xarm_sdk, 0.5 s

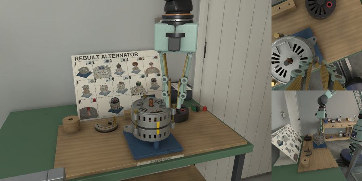R 847 208 184, -1 0 -100, -51 -86 0, 22. Camera 245 492 470, 90 -23 -36, -26 -97 -2
arm.set_servo_cartesian([847.2, 208.1, 183.8, 179.8, 0.2, -30.6])
arm.set_gripper_position(105)

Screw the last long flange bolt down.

arm.set_servo_cartesian([847.2, 207.5, 183.7, 179.9, 0.3, 15.8])
